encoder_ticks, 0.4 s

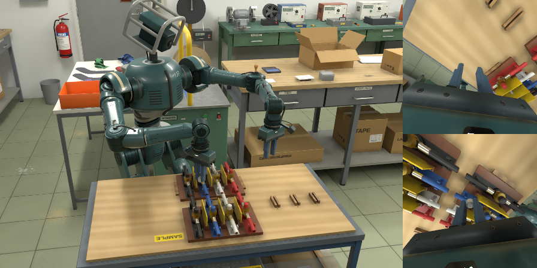R joints 76 27 -75 86 -103 98 131, 509 -120 106, -1 -1 -100, -97 -25 1, 16. L joints 90 26 -89 63 91 -90 36, 590 182 139, 0 -2 -100, -1 -100 2, 30. Torso joints 417. Base. Camera 1490 -917 903, -70 57 -44, 63 77 0
2915,2360,1195,3025,877,3162,3543,16,3075,2348,1030,2765,3081,1026,2461,30,417,0,0,2048

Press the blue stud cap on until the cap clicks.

2920,2216,1179,2979,863,3166,3642,9,3072,2350,1032,2734,3075,1026,2428,30,417,0,0,2048
